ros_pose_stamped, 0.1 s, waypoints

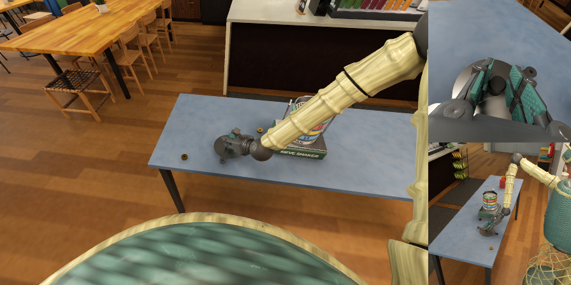R 680 60 53, 58 57 -58, 70 -72 -1, 31. Base. Camera 125 16 701, 62 13 -77, 21 -98 0
pose: {position: {x: 0.6798, y: 0.0601, z: 0.0530}, orientation: {x: -0.824, y: -0.332, z: -0.424, w: 0.176}}
gripper: {position: 0.0312}
base: {forward: 0.0000, left: 0.0000, turn_left: 0.000}

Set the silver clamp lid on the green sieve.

pose: {position: {x: 0.6860, y: 0.0467, z: 0.0982}, orientation: {x: -0.826, y: -0.330, z: -0.423, w: 0.175}}
gripper: {position: 0.0003}
base: {forward: 0.0000, left: 0.0000, turn_left: -0.001}
